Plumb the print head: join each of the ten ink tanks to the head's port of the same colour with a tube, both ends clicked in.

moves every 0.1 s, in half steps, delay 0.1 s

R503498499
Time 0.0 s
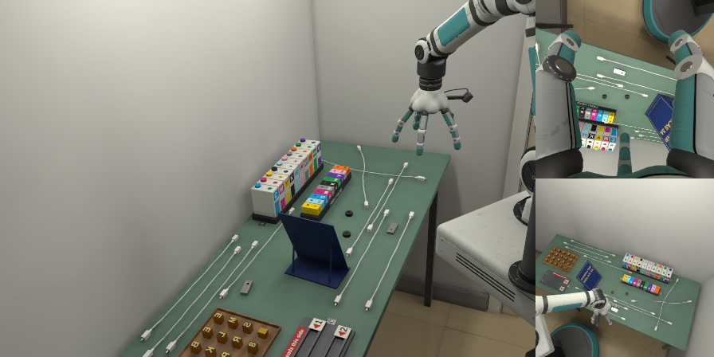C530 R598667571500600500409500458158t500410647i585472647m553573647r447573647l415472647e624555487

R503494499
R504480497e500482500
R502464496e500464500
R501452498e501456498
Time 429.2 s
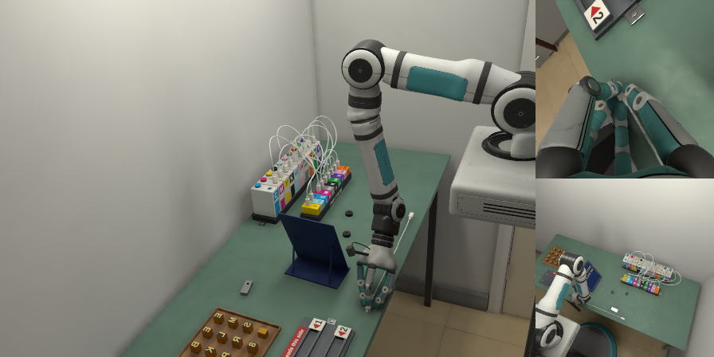C530 R543749499469577445537563568012t500481646i511493652m510505642r489505642l486493650e550600540

Rt500512493i476512481m490494494r510495494l526512482
R499514494t500512494i477511483
R499504494
R499488494l525511483
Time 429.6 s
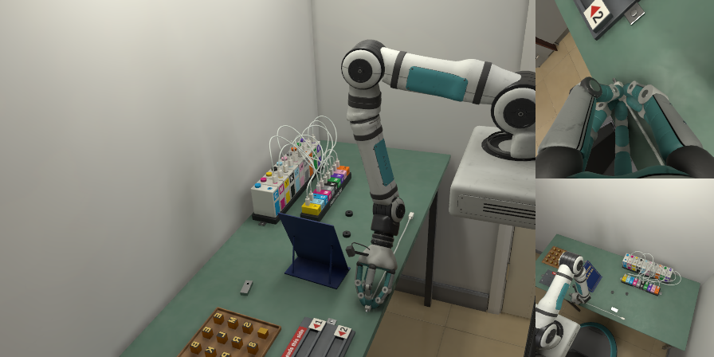C530 R543749499469578445538563568007t500485644i511493649m509505642r491505642l488494649e550600540

R500466496
R502446499
R505438502
R505442502
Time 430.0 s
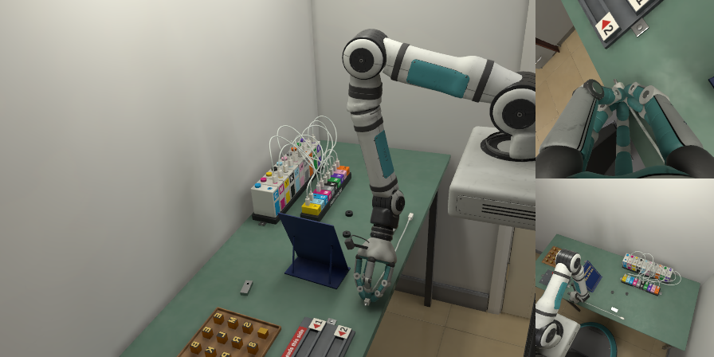C530 R543741498469577445537563568006t500489642i512495649m509507643r491507642l488496649e551593539

R503464501
hold
hold
hold
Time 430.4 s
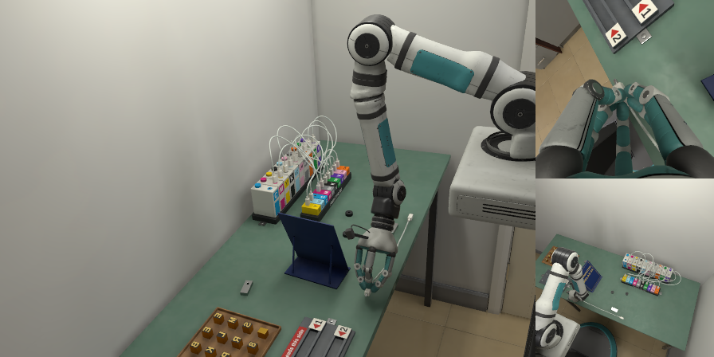C530 R543735498469577444537564568006t500490642i512495649m509507643r491507642l488496649e554585538

R503498501
hold
R503482501
R501452502
R501424502504494505500
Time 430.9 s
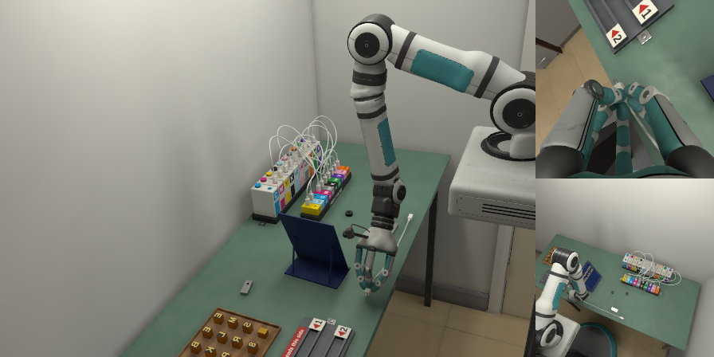C530 R543733498469577444537564568005t500490642i511496649m509507643r491507642l488496649e554583537

R500404500510486511500
R494394501513484514500
R487394504515482517500
R477400507517480521500
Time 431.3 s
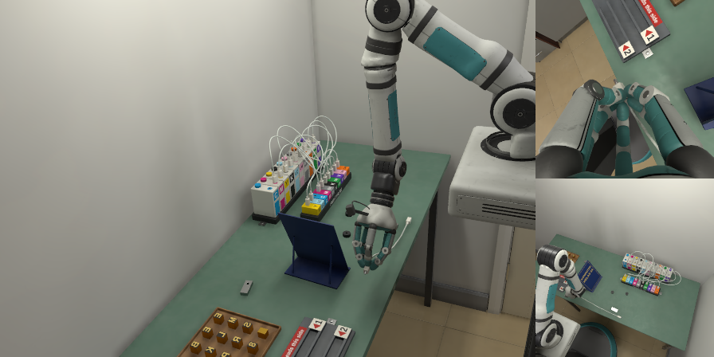C530 R542713499468579447527561574005t500490642i511496649m509507643r491507642l488496649e566562531

R465408510518480523500
R456416510518480523500
R449424514518480523500
R443426521520482523500
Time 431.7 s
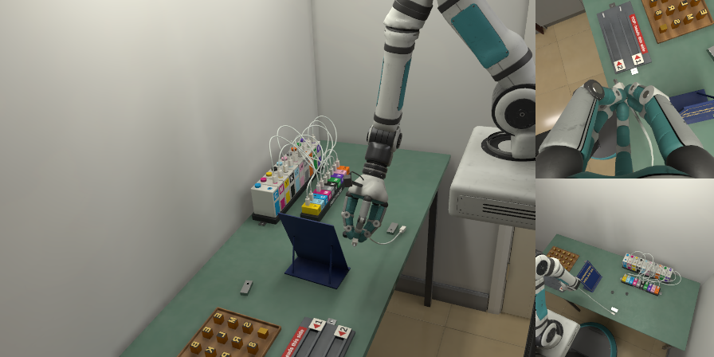C530 R534693501463580453506553585005t500490642i511496649m509507643r491507642l488496649e583544520

R442424526522484523500
R449422538524488522500
R462420554524492522500
R479422566525498519500
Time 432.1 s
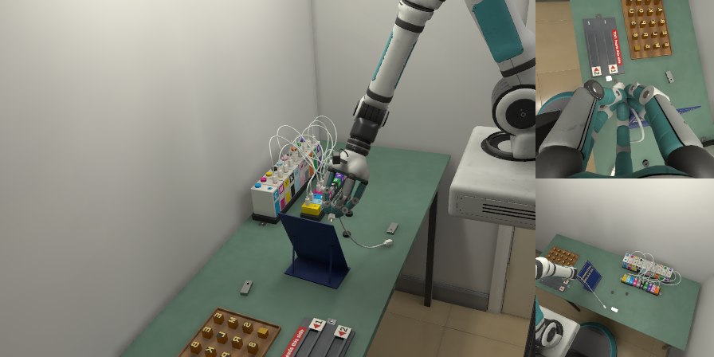C530 R521676507454580462487536592005t500490642i511496649m509507643r491507642l488496649e597537514

R493426572526502516500
R505430580525504515500
R513434582526506512500
R521436585528508511500
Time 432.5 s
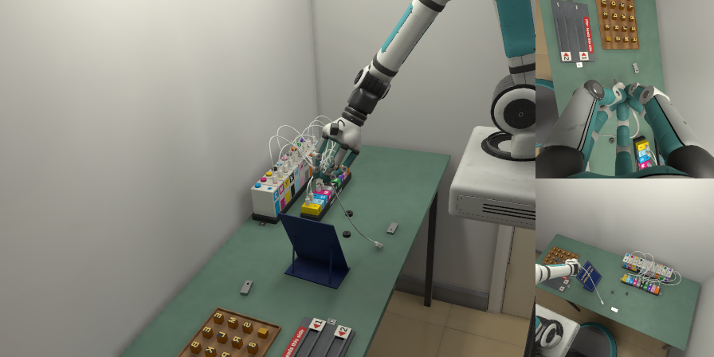C530 R518659523444579477483516597005t500490642i511496649m509507643r491507642l488496649e613532510

R523438584529510508500
R524442586529510508500
R524442586530508508500
R524442586529510506500
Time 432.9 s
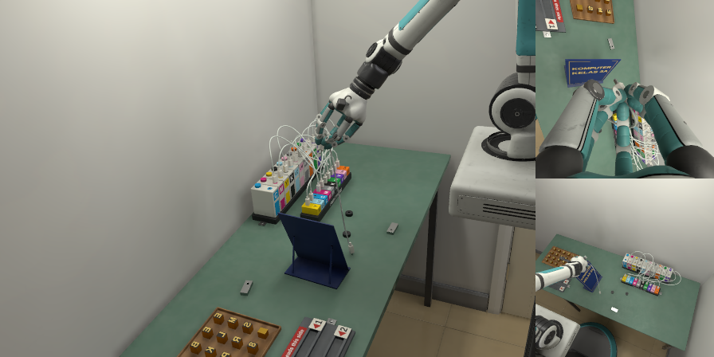C530 R522646543437578498489494599005t500490642i511496649m509507643r491507642l488496649e627530503

R524442586529510506500
R524442586530510503500
R525444588530510501500
R526450590529512499500
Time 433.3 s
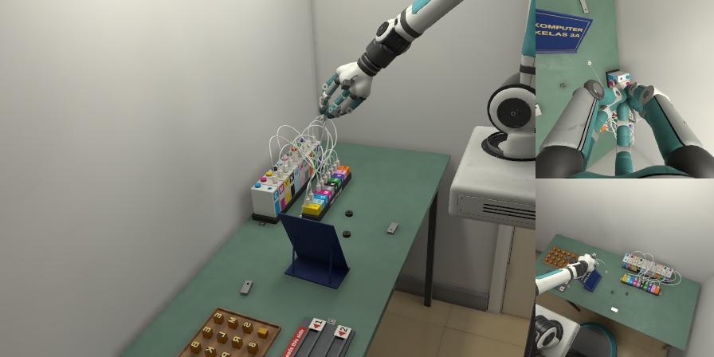C530 R528633562435573520497471596005t500490642i511496649m509507643r491507642l488496649e635531497

R527454592527514500500
R528458593524514499500
R529464597523516498500
R530470599521518497500
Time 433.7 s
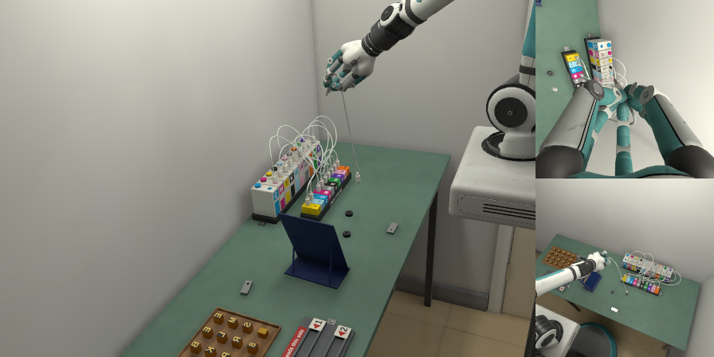C530 R533622583437567540505453588005t500491642i511496649m509507643r491507642l488496649e635531495

R532476598517518498500
R535482599515518499500
R535486601514520497500
R535490601517522498500
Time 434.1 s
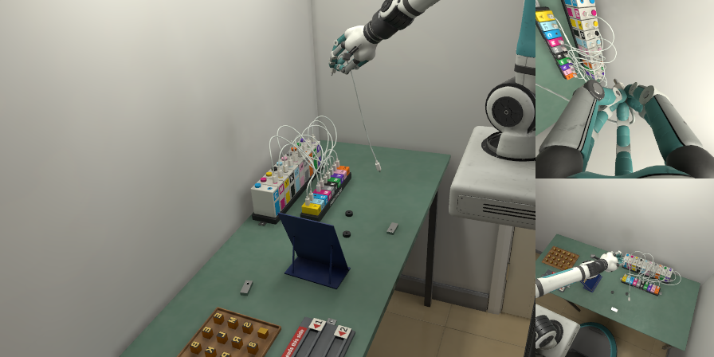C530 R540616605445562556515441580005t500491642i511496649m509507643r491507642l488496649e631530499

R535492599521524498500
R536494598521524498500
R536494598519522498500
R536492598516518497500
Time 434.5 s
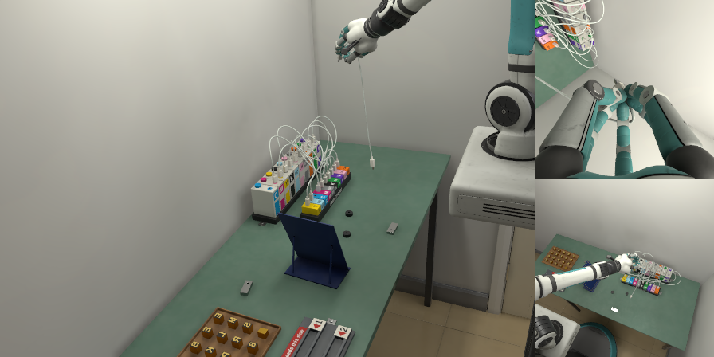C530 R548613628457553573527431567005t500491642i511496649m509507643r491507642l488496649e624531508

R537492600514516497500
R535492601516514497500
R535492599517512494500
R536494598516510492500
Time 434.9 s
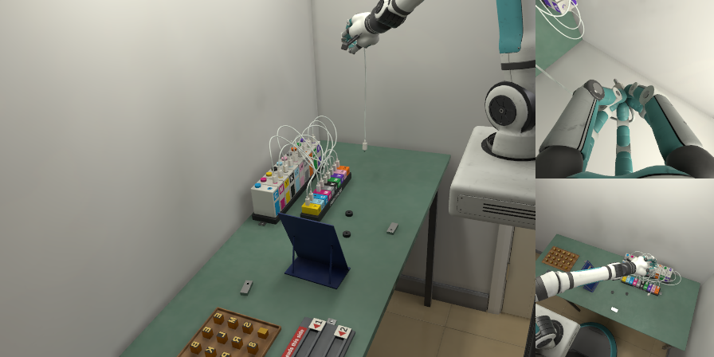C530 R556611651468545583532423555005t500491642i511496649m509507643r491507642l488496649e618533521

R536494598518508491500
R536498598519506489500
R536506598518504487500
R533528586514502487500
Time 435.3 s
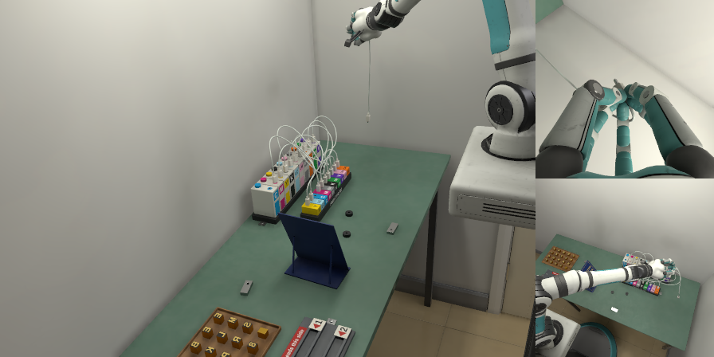C530 R564610673476536590529414542005t500491642i511496649m509507643r491507642l488496649e614538535

R525558570508500485500
R513580540505496482500
R502594504500492482500
R492598475498488483500
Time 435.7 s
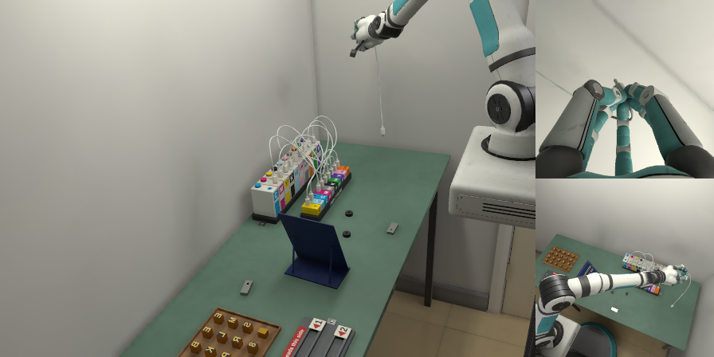C530 R570622689479533592518409536005t500491642i511496649m509507643r491507642l488496649e611546550

R487598460496484482500
R484594452494484483500
R479590448495484485500
R477586442494480487500
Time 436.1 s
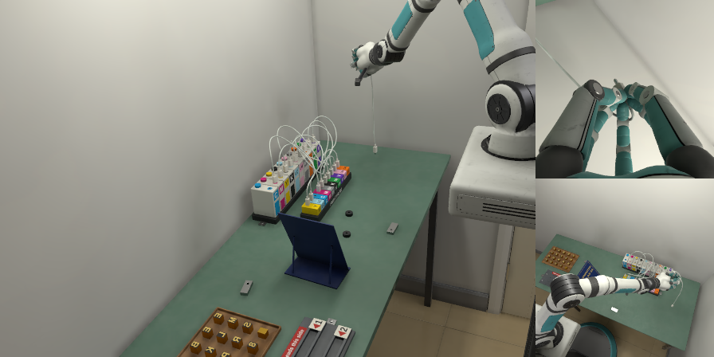C530 R567644682474538589502408540005t500491642i511496649m509507643r491507642l488496649e609551556

R475582439494478487500
R475578434494480487500
R470572430493478490500
R469568426493478490500
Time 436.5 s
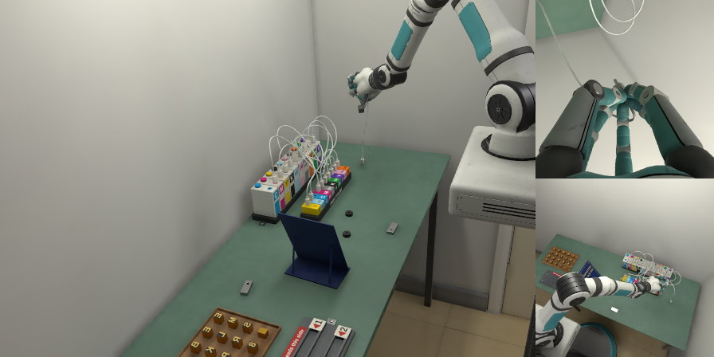C530 R561663669466545582486411543005t500491642i511496649m509507643r491507642l488496649e605554559

R468564424494476492500
R464560422494476492500
R466560421493476495500
R464558422493474495500
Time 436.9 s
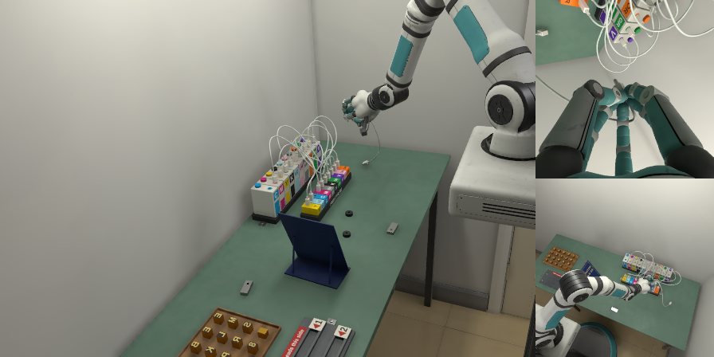C530 R553678652455552573472414544005t500491642i511496649m509507643r491507642l488496649e602557561

R466560421493474495500
R465564424492476497500
R467568427492476497500
R470572434492476497500
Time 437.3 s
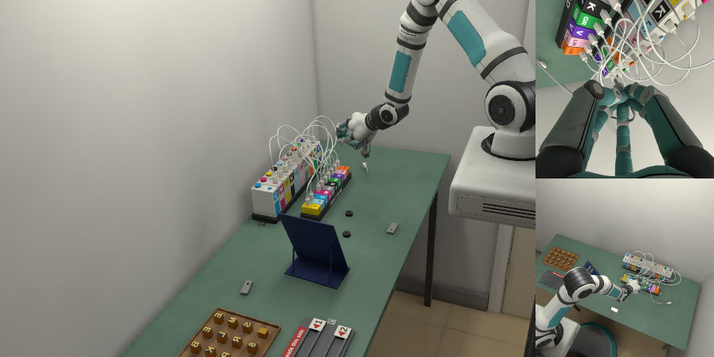C530 R545693635445557560461418542005t500491642i511496649m509507643r491507642l488496649e597562563

R473578440490478498500
R474584450491480500500
R469590464494480501500
R456582483499480503500
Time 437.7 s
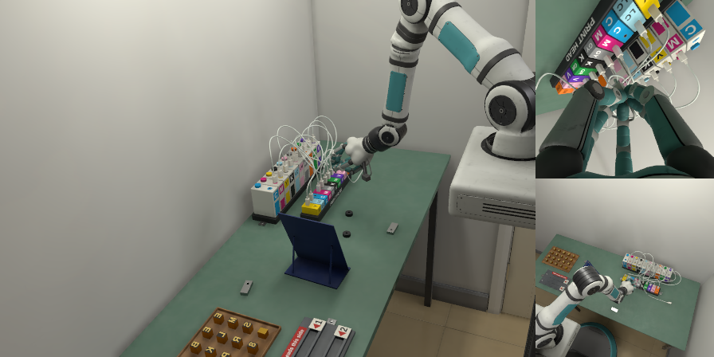C530 R537711621436562547453421540005t500491642i511496649m509507643r491507642l488496649e590574569

R439564507505480506500
R436544520506486508500
R444522523
R464506517
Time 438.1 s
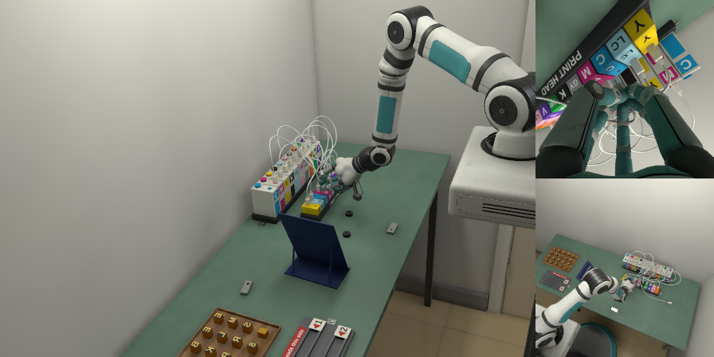C530 R525726621428558538451419532005t500491642i511496649m509507643r491507642l488496649e584591574

R486498507500500500500
hold
hold
hold
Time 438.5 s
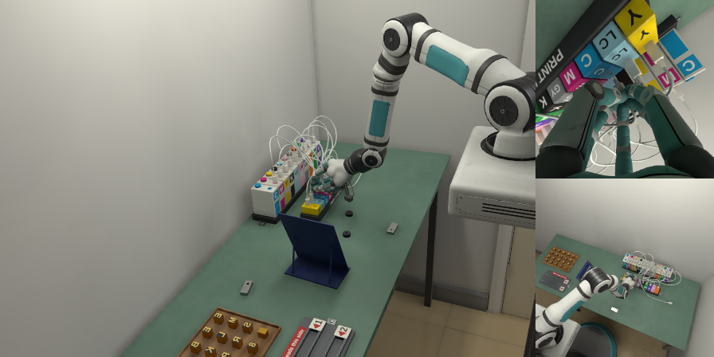C530 R520727624428558538451419532005t500491642i511496649m509507643r491507642l488496649e582593574

hold
R502498499
R502500499
R503506496501500502500
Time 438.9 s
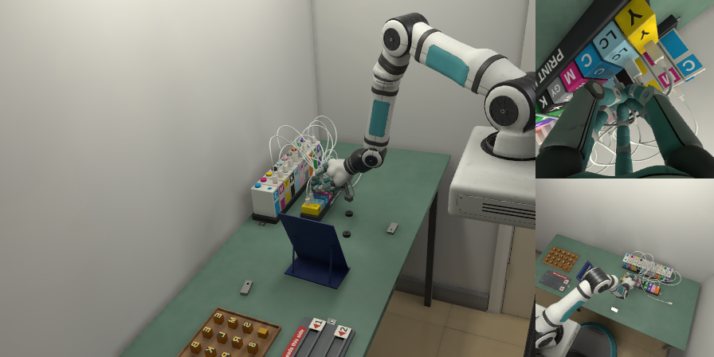C530 R520727624428558538451419531005t500491642i511496649m509507643r491507642l488496649e582593574

R504512494502500504500
R505516496502500504500
R504514498502500504500
R503512496502500504500
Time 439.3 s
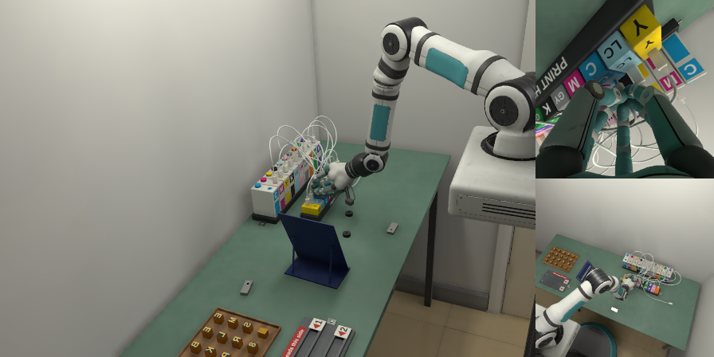C530 R520730623427556539453417530005t500491641i511496649m509507643r491508643l488497649e581596575

R505514496
R505512496500500500500
Ri476507484m490490492r510490493l526507483
hold
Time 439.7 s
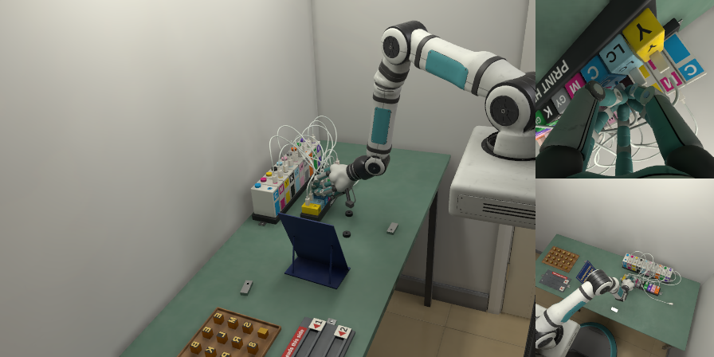C530 R520731623425553540455416529005t500492641i511497648m509508643r491509643l488497649e581599576

hold
hold
R504516494500500500500t500505497i472508480m487487488r512487489l529508479
R505524493501500502500t500510493i466510472m483481482r516482483l536510471
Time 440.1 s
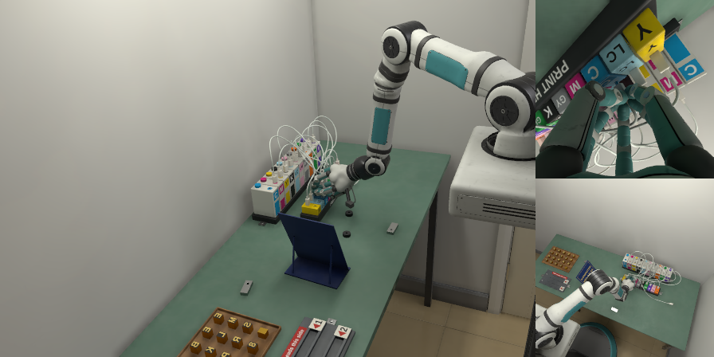C530 R520731623425553540455416529005t500493641i512497649m509508644r491509643l488498649e581599576

R507528492499500503500i465510471m483480481r516480482l537510470
R508532489498500501500m482479481
R508534489497500499500t500505497
R508530489497500499500i465510471
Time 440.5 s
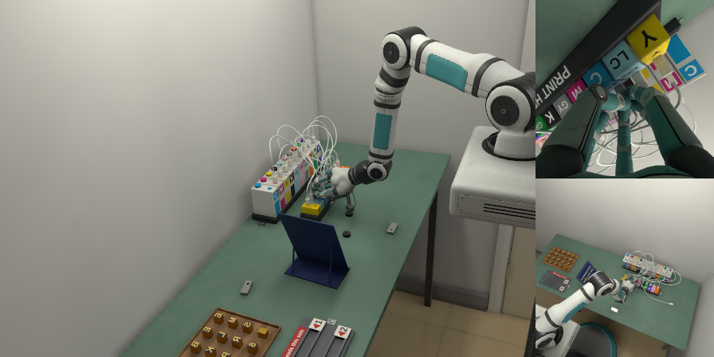C530 R520732623423549541459413527001t500500635i511498648m509509644r492509643l488499649e581603577

hold
Rm482478480r517479481
R508528489i464509471l538508470
hold
R508526489r517478481l538509470
R503516492491500486500t500502499
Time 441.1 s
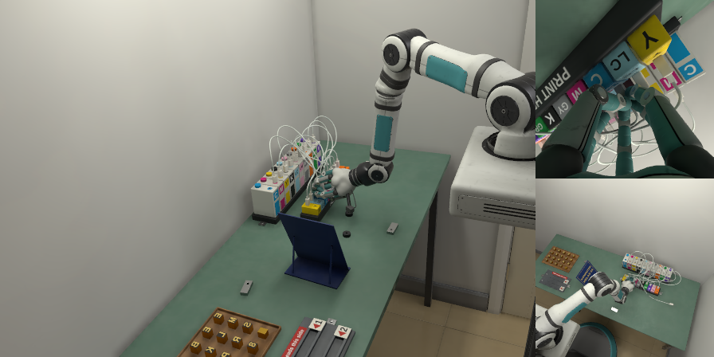C530 R520733623422547542461412526002t500501636i511499648m509509644r492510644l489499649e582604577

R498506496490500480500l539509470
R494496501492498484500
R493490503i464510471l539509471
R493490503t500498502i473508479m486485487r512485487l529507479
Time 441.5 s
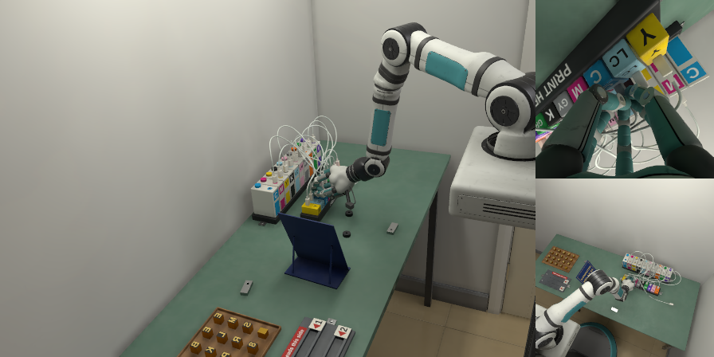C530 R520732623426555539454416530000t500500637i511497649m509508644r492508644l489498650e581599576

Rt500489507i491503492m495498497r504498497l510502491
Rt500483509i505498497m502508502r497507502l495498496
Rt500481510i507498497m503509503r496509503l493497496
Rt500482509i507499499m503511504r496510504l493498497
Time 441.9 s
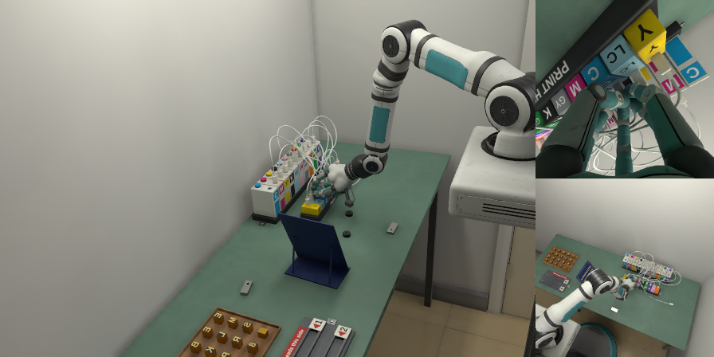C530 R520731623427556538452418530003t500494640i513495648m509507644r492508643l487496648e581598575

Rt500492503i507499500m502509503r497509503l494498498
Rt500499500m502507502r498506502l495499500
R502496499t500503499i507500502r498505502l495499501
R511488495
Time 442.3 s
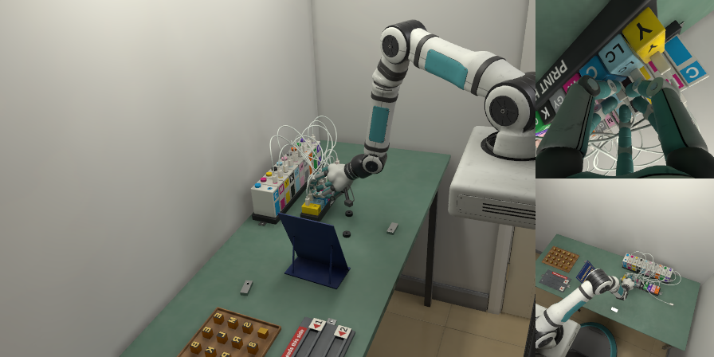C530 R519731623427556538452417530026t500478647i516494644m512517647r489517647l482494644e581598575

R523478487t500499499i509499502m502504500r497505501l494499502
R539468479t500498500i507499502m502503500l497499502
R550464474i501499501m501499499r499500499l500500501
R533474482i497500500m500497499r501497499
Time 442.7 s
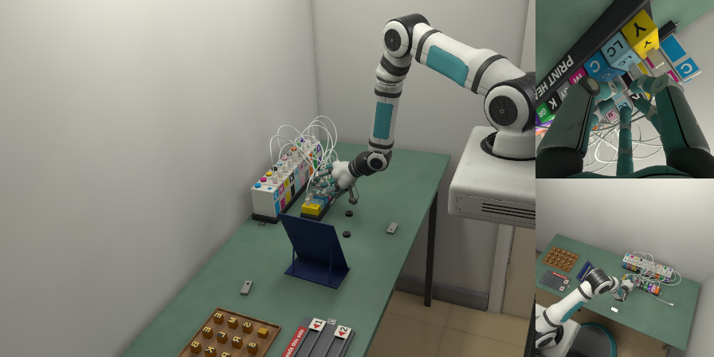C530 R523728622427556538452417530030t500480646i523493646m513520647r487521648l478493646e583593575

Rl502501500
Rm499498500
hold
hold
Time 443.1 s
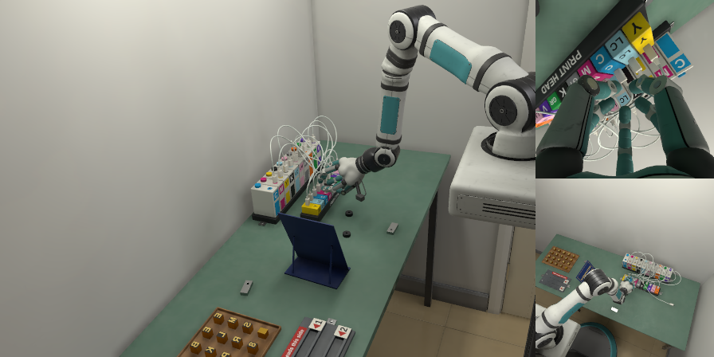C530 R528724619427556539452417530029t500478647i522493647m513518647r487519647l478493647e586589575

R504498498
R504498498
R504498498
hold
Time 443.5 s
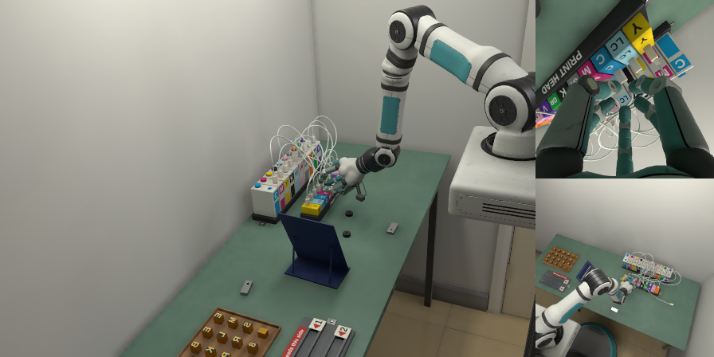C530 R528724619427556538452417530028t500478647i521493647m513518647r487518647l479493647e586589575

hold
hold
R502468499504498498500
R502436499508494494500
R503412501515488490500
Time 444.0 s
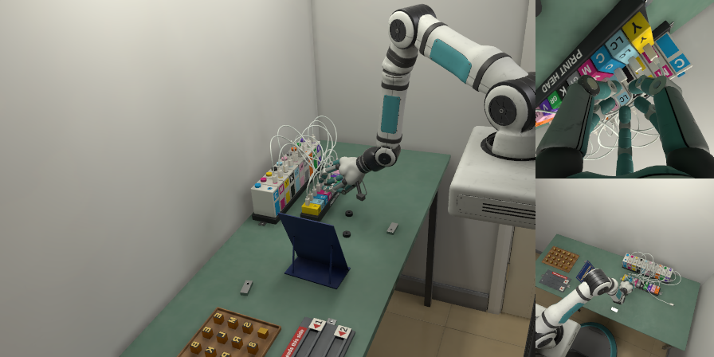C530 R529721619427556539452417529028t500478647i521493647m513518647r487518647l479493647e586587574

R504402503520482486500
R504398503523480484500
R504402503524480486500
R503408501524482486500
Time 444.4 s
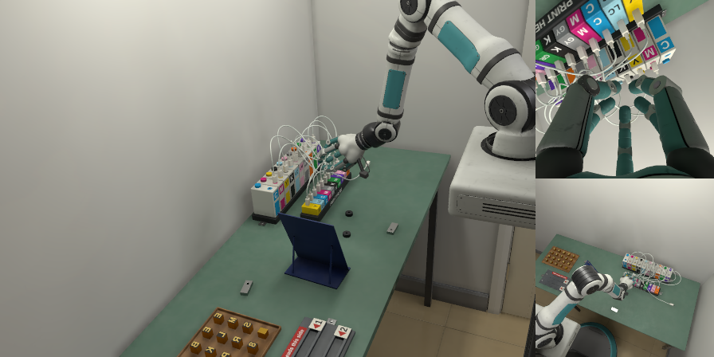C530 R529701619428558538441420511028t500478647i521493647m513518647r487518647l479493647e591568566

R503414501526482485500
R503418501526482485500
R503420501526482485500
R501420502526482485500
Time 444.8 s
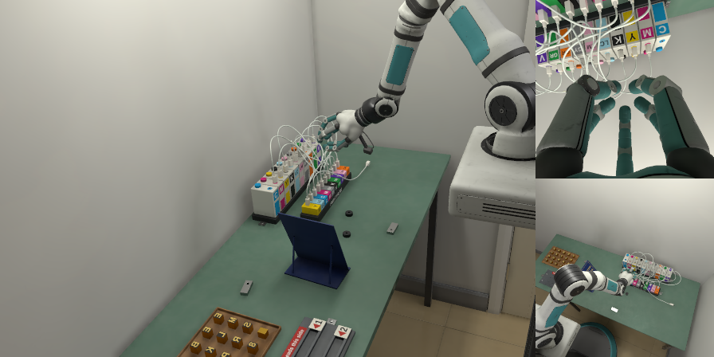C530 R530682620429559539433427487028t500478647i521493647m513518647r487518647l479493647e597554555

R503424501525482483500
R504426503525484483500
R504428503526484485500
R507428505526484485500
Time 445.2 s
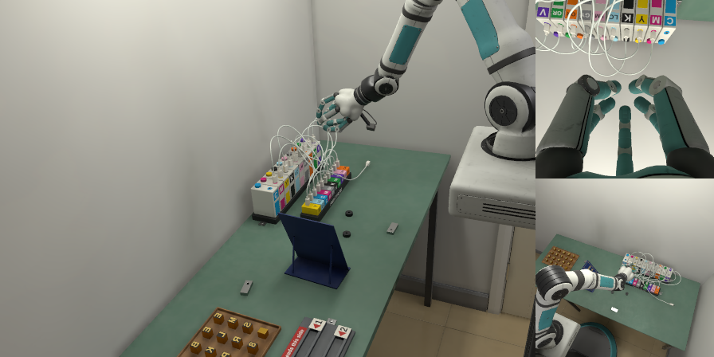C530 R530665621431559542427441464028t500478647i521493647m513518647r487518647l479493647e603544544

R510430511528486484500
R516436519527490482500
R523442529526492481500
R531450541526494481500
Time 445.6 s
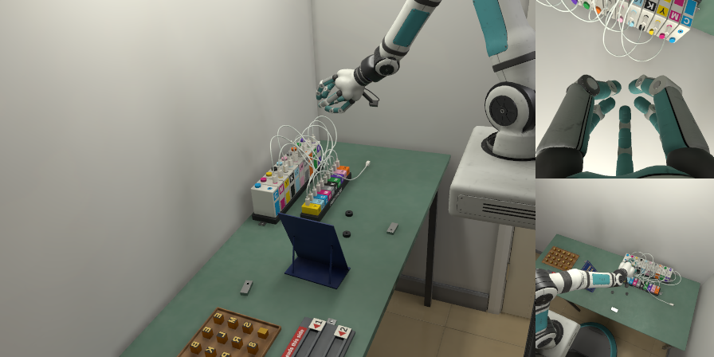C530 R532650623434559547426460446028t500478647i521493647m513518647r487518647l479493647e609538534

R538462551524494477500
R544476559523496473500
R548486563522498472500
R552494570520502473500
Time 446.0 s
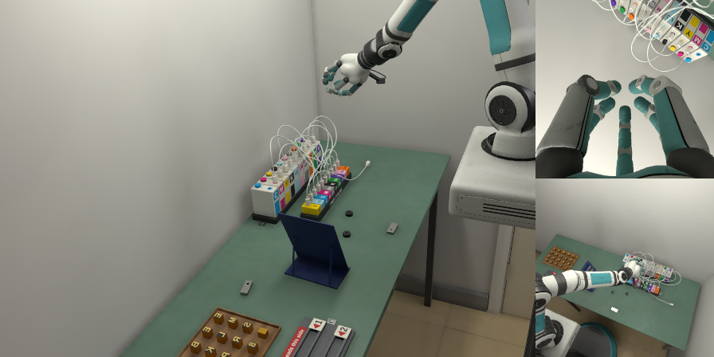C530 R538642633441560554424482437028t500478647i521493647m513518647r487518647l479493647e612537532

R555498576516504472500
R558508579511510472500
R558518579507514474500
R551540569500518473500
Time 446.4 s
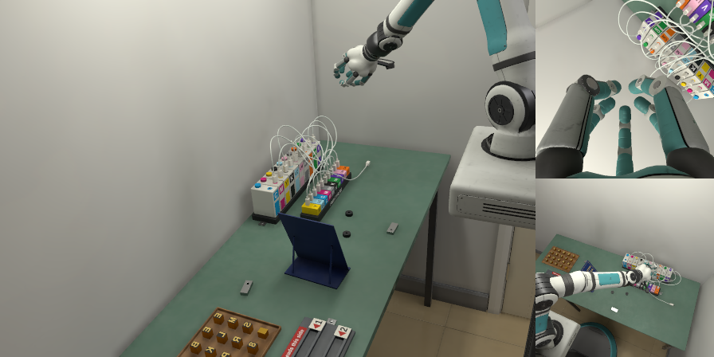C530 R552642652458564564422510439028t500478647i521493647m513518647r487518647l479493647e612539538

R542558560497518470500
R530574543495512471500
R519584531493508472500
R514588520493502472500
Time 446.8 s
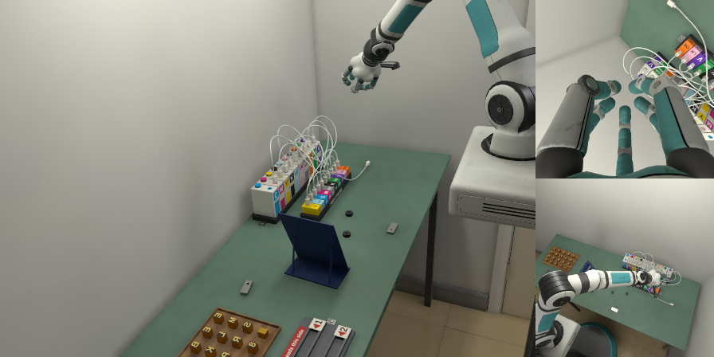C530 R562655665479572566420526447028t500478647i521493647m513518647r487518647l479493647e607547550

R511588513494496470500
R509584509494490470500
R507578510497488470500
R507574510497486470500
